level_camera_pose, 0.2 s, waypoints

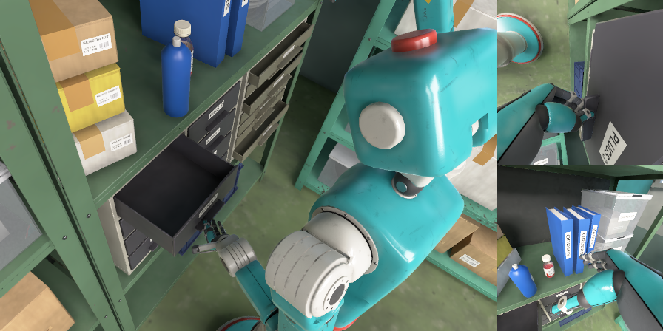R 189 327 645, -73 67 -14, -18 0 98, 63, tips 10 -8 81, 14 69 82, 3 70 83, -8 70 80, -19 69 68. L 29 810 419, -39 12 91, -4 -99 11, 0, tips 13 -25 82, 14 -35 82, 3 -35 84, -7 -32 80, -18 -31 72. Camera 1782, 13 80 59, 99 -16 0
R547582411427567486482500598063t500500500i500500500m500500500r500500500l500500500 L507703355461512591496401511000t500500500i500500500m500500500r500500500l500500500

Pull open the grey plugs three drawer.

L512703351460512591495401511000t507460457i498524483m501518487r500506497l501500500
